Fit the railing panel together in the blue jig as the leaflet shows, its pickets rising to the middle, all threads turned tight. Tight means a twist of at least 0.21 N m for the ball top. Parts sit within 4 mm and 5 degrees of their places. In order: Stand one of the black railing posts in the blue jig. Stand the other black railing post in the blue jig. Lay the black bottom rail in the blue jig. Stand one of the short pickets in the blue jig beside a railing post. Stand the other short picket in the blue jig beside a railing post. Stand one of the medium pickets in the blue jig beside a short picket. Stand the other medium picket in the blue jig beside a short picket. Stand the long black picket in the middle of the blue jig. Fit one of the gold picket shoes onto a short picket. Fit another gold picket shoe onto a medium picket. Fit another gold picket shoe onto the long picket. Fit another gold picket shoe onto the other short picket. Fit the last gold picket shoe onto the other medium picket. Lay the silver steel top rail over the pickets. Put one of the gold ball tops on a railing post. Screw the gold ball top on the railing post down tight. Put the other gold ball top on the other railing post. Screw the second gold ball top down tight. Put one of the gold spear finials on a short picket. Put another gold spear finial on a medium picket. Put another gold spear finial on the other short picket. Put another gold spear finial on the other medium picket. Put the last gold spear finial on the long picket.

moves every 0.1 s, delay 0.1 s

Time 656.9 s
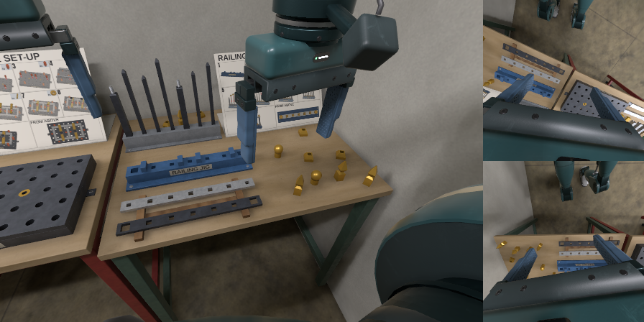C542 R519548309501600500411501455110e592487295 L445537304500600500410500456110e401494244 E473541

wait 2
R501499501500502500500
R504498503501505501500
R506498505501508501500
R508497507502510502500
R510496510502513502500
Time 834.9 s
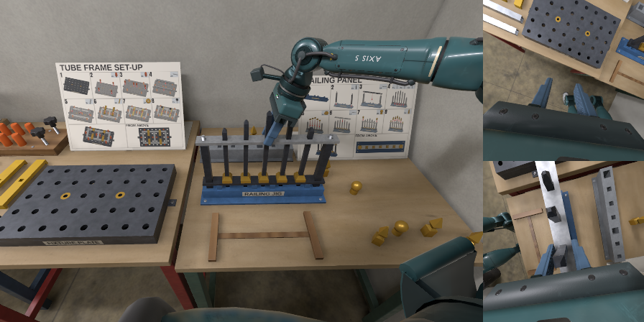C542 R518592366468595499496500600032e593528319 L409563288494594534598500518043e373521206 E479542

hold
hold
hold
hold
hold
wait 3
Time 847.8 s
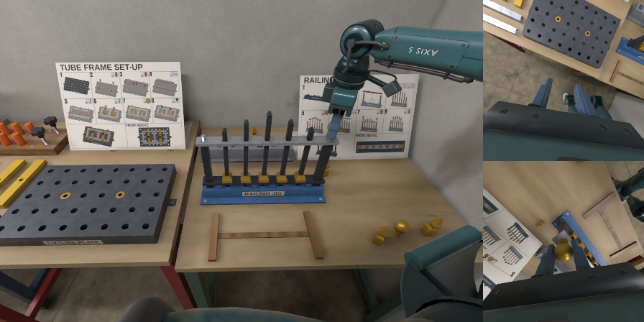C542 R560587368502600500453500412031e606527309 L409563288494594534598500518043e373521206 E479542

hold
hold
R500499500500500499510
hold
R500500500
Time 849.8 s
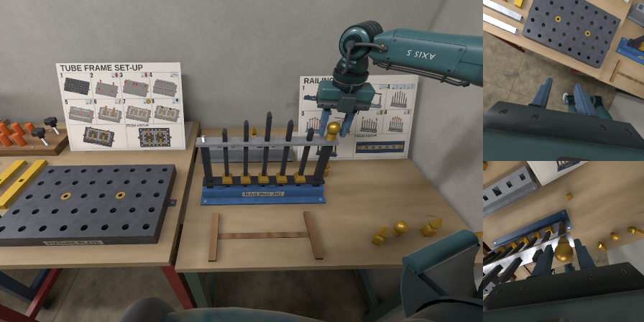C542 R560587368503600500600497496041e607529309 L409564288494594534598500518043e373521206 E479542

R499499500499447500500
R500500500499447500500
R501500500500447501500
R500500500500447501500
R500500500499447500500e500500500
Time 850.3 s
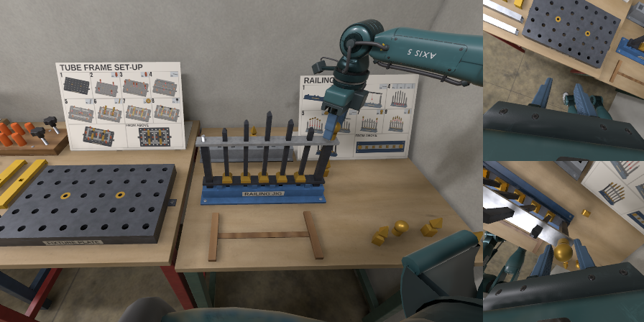C542 R560587368502600500559499580041e607529309 L409563288494594534598500518043e373521206 E479542

R500500500499447500500
R500500500500448500500
R500500500500448500500e500500500
R500500500499447500500
R500500500499447500500
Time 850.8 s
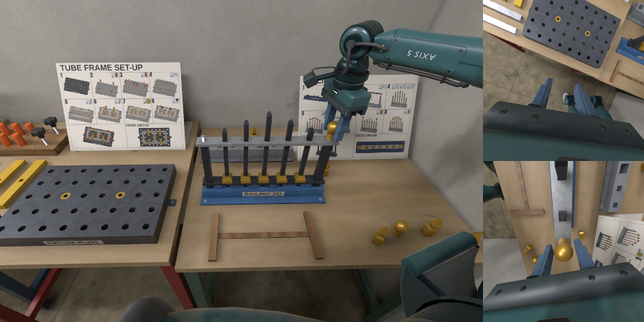C542 R560587368503600500467501594041e607530309 L409563288494594534598500518043e373521206 E479542

R500501500500448500500
R500500500500448500500e500499500
R500500500499447500500
R500500500499447500500
R500500500499447500500
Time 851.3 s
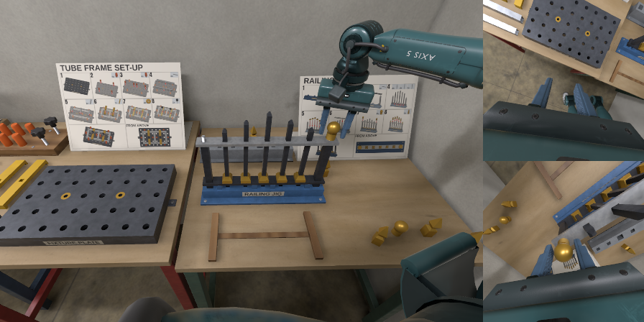C542 R560587368503600500403502525041e607530310 L409563288494594534598500518043e373521206 E479542

R500500500500447500500
R500500500500450500500e500499500
R500500500499467500500
R500499500499487500500
R500500500
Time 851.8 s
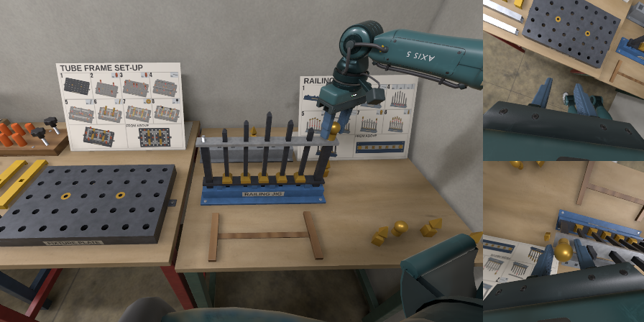C542 R560587368502600500413502450041e607531310 L409564288494594534598500518043e373521206 E479542

R500500500500500500486
hold
hold
hold
R500501500500503500500
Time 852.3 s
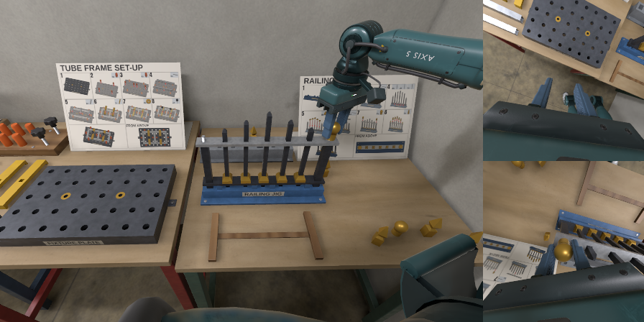C542 R560587368503600500414502449031e607531310 L409564288494594534598500518043e373521206 E479542

R500501500501520500494
R500501500501540500500
R500501500500550500500
R500501500500552500500e499497500
R500500500501553500500
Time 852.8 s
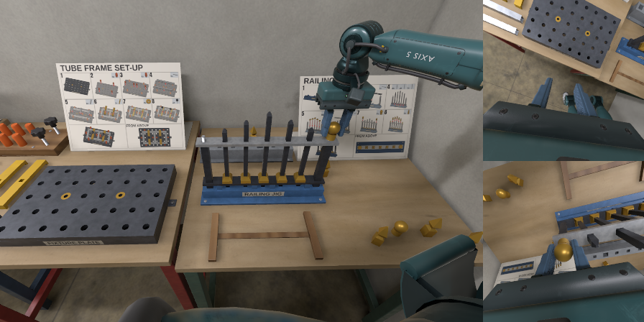C542 R560587368502600500400502505031e607531310 L409564288494594534598500518043e373521206 E479542

R500500500501553500500
R500500500500553500500
R500500500500553500500
R500500500501553500500e499497501
R500500500501553500500
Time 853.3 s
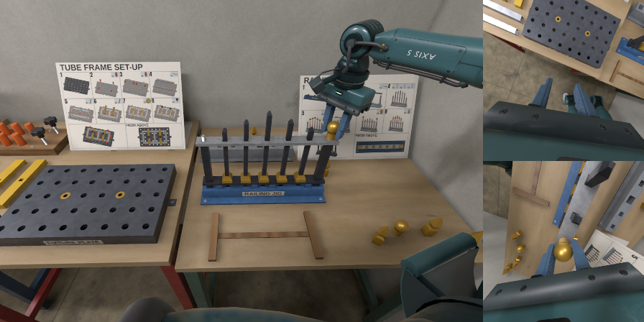C542 R560587368502600500448501586031e607530310 L409563288494594534598500518043e373521206 E479542

R500500500501553500500
R500500501501553500500
R500500501501553500500e499496500
R500500501501552500500
R500500500501552499500
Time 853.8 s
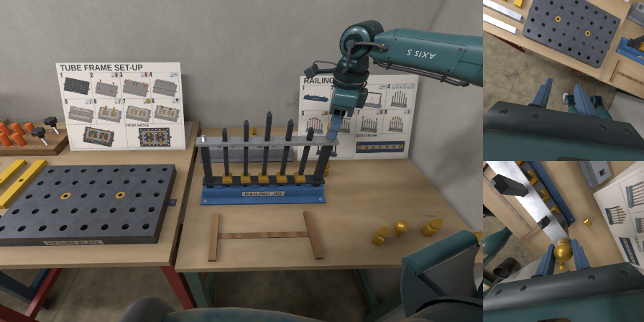C542 R560587368502600499542500591031e607529310 L409563288494594534598500518043e373521206 E479542

R500500500501553499500
R500500501501553499500
R500500501501553499500
R500500500501553499500e499496500
R500500500501553499500
